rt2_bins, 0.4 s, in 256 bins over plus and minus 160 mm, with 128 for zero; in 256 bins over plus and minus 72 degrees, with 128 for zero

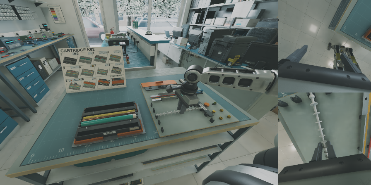R 351 -387 38, 0 0 -100, 97 -23 0, 17. L 333 391 220, 0 0 -100, 0 -100 0, 110. Base. Head -25 37. Camera 119 -37 423, 72 -34 -60, -42 -91 0

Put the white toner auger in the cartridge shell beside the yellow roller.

0 133 139 158 128 128 128 255 128 128 128 128 128 128 0 128 128 128 128 128
